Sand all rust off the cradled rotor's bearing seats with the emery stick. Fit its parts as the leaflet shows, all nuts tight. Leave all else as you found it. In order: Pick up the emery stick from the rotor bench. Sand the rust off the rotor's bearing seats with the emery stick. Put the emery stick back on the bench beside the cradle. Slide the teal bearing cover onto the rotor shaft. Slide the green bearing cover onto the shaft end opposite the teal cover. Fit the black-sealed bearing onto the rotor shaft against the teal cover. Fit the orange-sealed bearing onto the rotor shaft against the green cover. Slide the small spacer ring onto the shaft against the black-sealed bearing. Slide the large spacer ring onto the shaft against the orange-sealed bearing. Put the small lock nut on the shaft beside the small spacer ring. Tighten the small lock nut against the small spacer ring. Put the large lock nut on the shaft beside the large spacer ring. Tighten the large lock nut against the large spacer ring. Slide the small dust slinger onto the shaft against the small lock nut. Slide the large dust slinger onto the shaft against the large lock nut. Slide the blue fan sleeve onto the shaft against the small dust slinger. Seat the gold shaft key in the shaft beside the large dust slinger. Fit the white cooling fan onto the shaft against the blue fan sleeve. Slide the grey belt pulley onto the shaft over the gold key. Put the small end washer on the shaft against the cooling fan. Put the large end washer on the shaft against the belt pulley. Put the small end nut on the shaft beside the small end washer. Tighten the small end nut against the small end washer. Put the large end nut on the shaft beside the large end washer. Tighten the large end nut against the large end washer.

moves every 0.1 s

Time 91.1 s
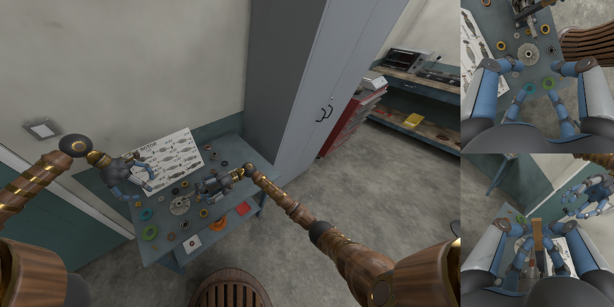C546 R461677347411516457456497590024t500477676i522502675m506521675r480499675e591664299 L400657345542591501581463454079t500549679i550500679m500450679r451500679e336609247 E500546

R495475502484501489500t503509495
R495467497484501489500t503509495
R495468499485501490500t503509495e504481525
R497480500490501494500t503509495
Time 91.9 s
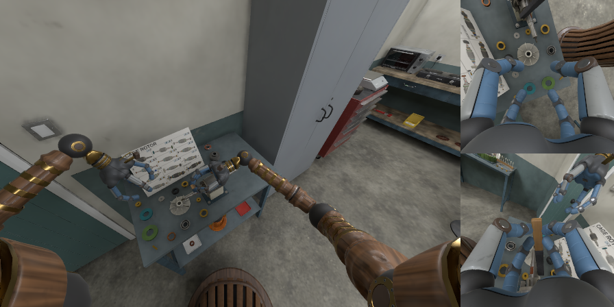C546 R457664349414521452460532586024t500477676i522502675m505521675r480499675e593655310 L400657345542591501581463454079t500549679i550500679m500450679r451500679e336609247 E500546

R501509504t503509495
R498518511498500499500t503509495
R493522519493500495500t503509495
R490518523487500490500t503509495
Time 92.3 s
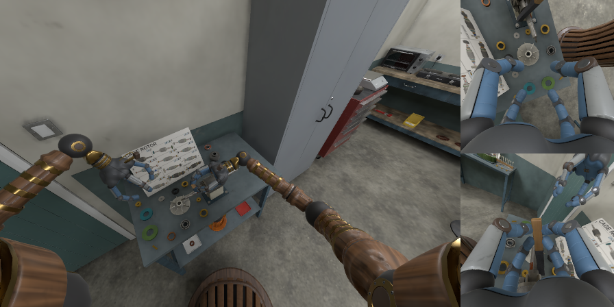C546 R456670354415521451461536584024t500477676i522502675m506521675r480499675e588654314 L400656345542591501581463454079t500549679i550500679m500450679r451500679e336609247 E500546

R489499517484501488500t503509495
R489480510484501488500t503509495e490475529
R488471507484501488500t503509495e490472530
R487474510484501488500t503509495m483486492
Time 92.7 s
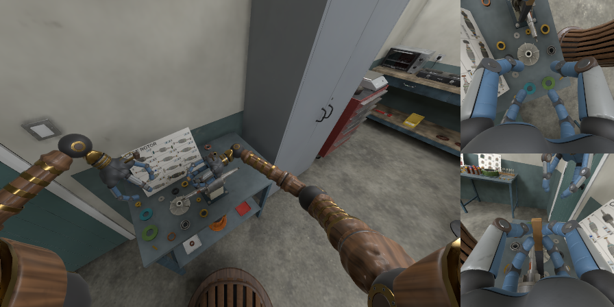C546 R451667360418523447468558575024t500477676i522502675m505521675r480499675e583644325 L401657344542591501581463454079t500549679i550500679m500450679r451500679e336609246 E500546

R488495515484500489500t503509495
R491517519484500489500t503509495
R493529517483501488500t503509495
R495529515483501488500t503509495r510512494
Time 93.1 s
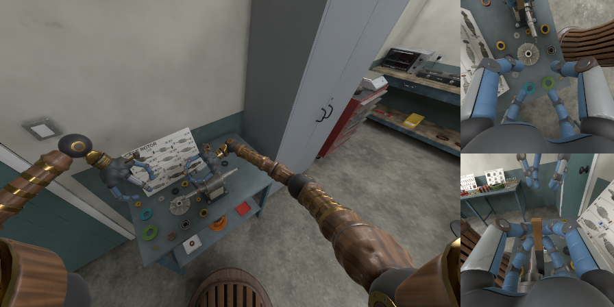C546 R446670368423523441481581556025t500477676i522502675m506521675r480499675e571637333 L401657344542591501581463454079t500549679i550500679m500450679r451500679e336609247 E500546

R491512514484500488500t503509495
R486490514485500489500t503509495
R485477510491501493500t503509495
R490477504t503509495e488483511
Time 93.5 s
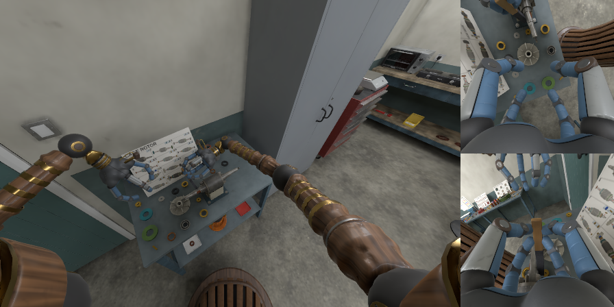C546 R442671374426521436493592539024t500477676i522502675m505521675r480499675e556629338 L401657344542591501581463454079t500549679i550500679m500450679r451500679e336609246 E500546

R500493499t503509496e496493505
R509513496t503509496
R512524494t503509495
R510521494499500499500t503509495
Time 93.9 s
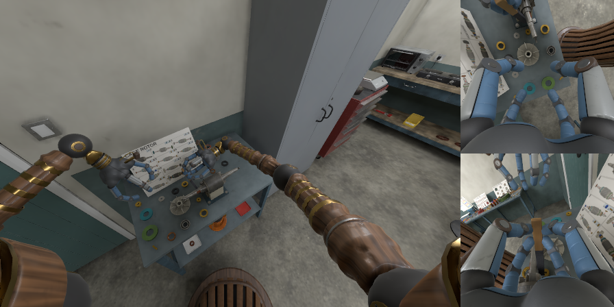C546 R442673374426522437494592539025t500477676i522502675m505521675r480499675e557630338 L401656344542591501581463454079t500549679i550500679m500450679r451500679e336609247 E500546

R502503497t503509495i484486491
R495483500t503509495
R492473502t503509495
R492475503t503509495
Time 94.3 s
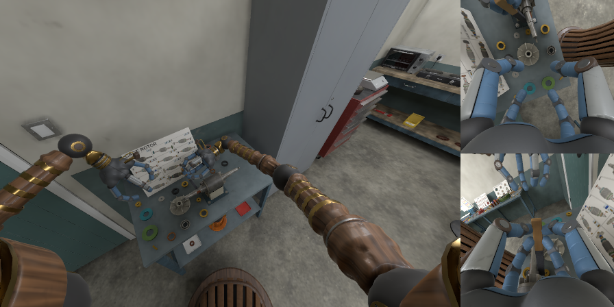C546 R441670374426522436494592539025t500477676i522502675m506521675r480499675e557629339 L401657344542591501581463454079t500549679i550500679m500450679r451500679e336609246 E500546

R491487508t503509495
R491497512t503509495
R489489510t503509496
R488477507t503509495r512514493e481481508
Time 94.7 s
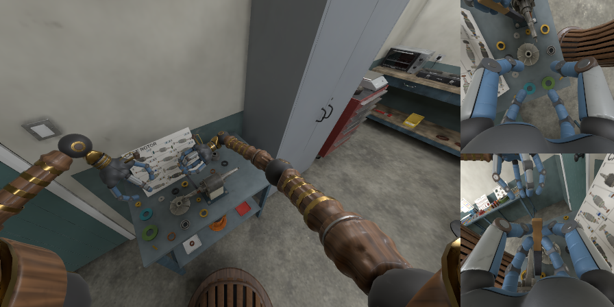C546 R437666378426522436494592538024t500477676i521503675m504521675r479498675e548624341 L401656344542591501581463454079t500549679i550500679m500450679r451500679e336609247 E500546

R493480503t503509495
Rt503509495
R502498498t503509495
Rt503509495
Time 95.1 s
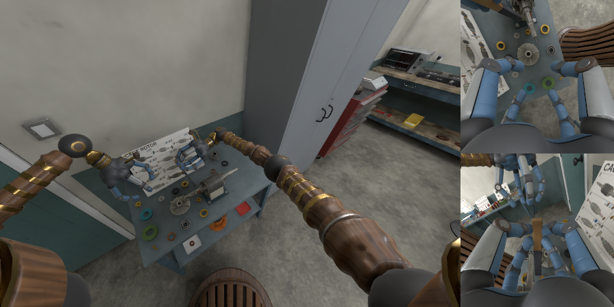C546 R434660380426522436495592538024t500477676i521503675m504521675r479498675e547620343 L401656344542591501581463454079t500549679i550500679m500450679r451500679e336609247 E500546

R502498497501500501500t503509495
R508495488503500503500t503509495
R515491479505499504500t503509495
R521488473507498506500t503509495
